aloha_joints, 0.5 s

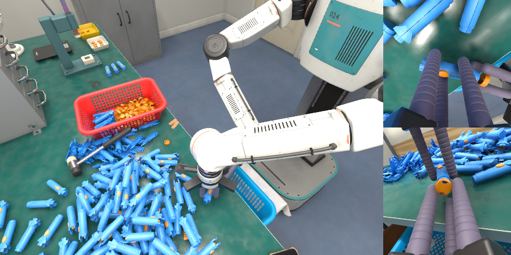R joints 67 21 66 94 -63 83 66, 680 67 780, 95 32 0, 27 -82 51, 26. L joints 98 13 58 57 92 83 -21, 739 88 791, -4 -1 -100, -56 -83 3, 32. Torso joints 670. Camera 932 310 1439, -34 -56 -75, -84 54 -2
[1.706, 0.220, 1.006, 0.998, 1.611, 1.457, -0.371, 0.28, 1.167, 0.361, 1.154, 1.649, -1.092, 1.442, 1.150, 0.22, 0.670]

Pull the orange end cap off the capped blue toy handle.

[1.708, 0.237, 1.006, 1.008, 1.612, 1.451, -0.227, 0.20, 1.154, 0.358, 1.140, 1.637, -1.086, 1.432, 1.160, 0.00, 0.669]
